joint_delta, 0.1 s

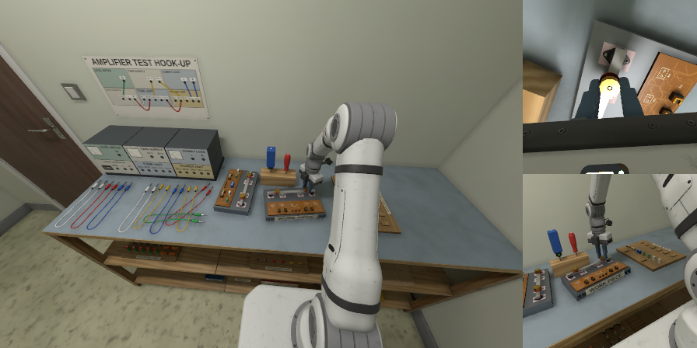R joints 2 37 101 0 42 57, 608 -19 74, 0 0 -100, -85 -52 0, 24. Torso joints 531. Base. Camera 6 157 717, 73 6 -68, 9 -100 0

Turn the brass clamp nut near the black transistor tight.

R500501499500501795489 B500500500
